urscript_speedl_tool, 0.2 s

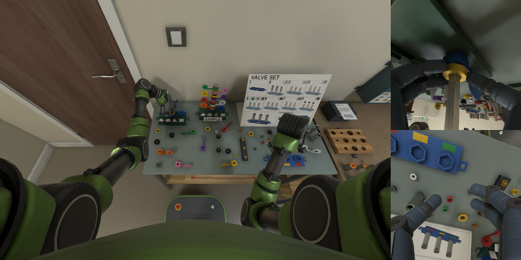R 388 640 283, 0 100 0, -93 0 -38, 39, tips 0 -28 146, 12 28 147, -12 28 147. L -140 742 545, 38 87 -32, 64 0 77, 23, tips 0 21 128, 12 -20 130, -12 -19 130. Base. Head 0 60. Camera 1551, 0 87 50, 100 0 0

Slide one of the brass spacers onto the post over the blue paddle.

speedl(in_tool([0.000, 0.000, 0.000, 0.00, 0.00, 0.00]), a=5) # right
rq_move(175) # right
set_thumb([0.000, 0.000, 0.000]) # right
set_index([0.000, 0.000, 0.000]) # right
set_middle([0.000, 0.000, 0.000]) # right
speedl(in_tool([0.003, 0.000, -0.021, 0.00, 0.00, 0.00]), a=5) # left
rq_move(198) # left
set_thumb([0.000, 0.014, 0.002]) # left
set_index([0.000, -0.016, -0.002]) # left
set_middle([0.000, -0.017, -0.001]) # left
set_base([0.000, 0.000, 0.00])
set_head([0.00, 0.00])
